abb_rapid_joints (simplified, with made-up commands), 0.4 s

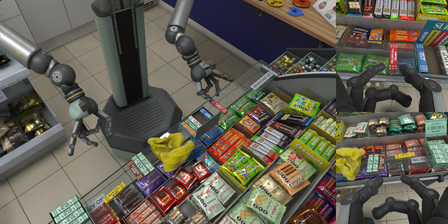R joints -26 65 -24 120 11 -29 145, 458 -332 118, 77 11 -63, 14 -99 0, 33, tips 0 -26 145, 23 104 128, 0 25 147, -23 -22 97. L joints -15 17 -45 105 53 -36 97, 448 156 42, 76 15 -64, 19 -98 0, 27, tips 0 23 145, 23 -104 128, 0 -21 146, -23 22 98. Torso joints 797. Base. Camera 935 -373 845, -51 32 -80, 51 86 2
T_ROB_R: MoveAbsJ [-26.5,64.7,-24.0,120.1,11.4,-29.1,144.5], v10, fine, tool0;
T_ROB_R: g_MoveTo 33.1;
T_ROB_R: Set_thumb [0.0,-26.2,144.5];
T_ROB_R: Set_index [23.0,103.6,127.9];
T_ROB_R: Set_middle [0.0,24.6,146.6];
T_ROB_R: Set_ring [-23.0,-21.7,97.3];
T_ROB_L: MoveAbsJ [-15.0,16.5,-44.5,105.4,53.1,-36.3,97.5], v10, fine, tool0;
T_ROB_L: g_MoveTo 26.9;
T_ROB_L: Set_thumb [0.0,23.3,144.7];
T_ROB_L: Set_index [23.0,-103.8,127.9];
T_ROB_L: Set_middle [0.0,-21.4,146.5];
T_ROB_L: Set_ring [-23.0,21.6,97.6];
Set_torso [797.2];
Set_base [0.0,0.0,0.0];

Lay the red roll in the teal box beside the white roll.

T_ROB_R: g_MoveTo 32.8;
T_ROB_R: Set_thumb [0.0,-26.4,144.5];
T_ROB_R: Set_index [23.0,103.1,127.6];
T_ROB_R: Set_middle [0.0,24.0,146.8];
T_ROB_R: Set_ring [-23.0,-21.6,97.2];
T_ROB_L: MoveAbsJ [-13.4,15.8,-43.4,101.1,49.7,-35.3,100.7], v60, fine, tool0;
T_ROB_L: g_MoveTo 27.1;
T_ROB_L: Set_thumb [0.0,23.3,144.8];
T_ROB_L: Set_index [23.0,-103.7,128.0];
T_ROB_L: Set_middle [0.0,-21.4,146.3];
T_ROB_L: Set_ring [-23.0,21.5,97.9];
Set_base [0.1,0.0,0.0];
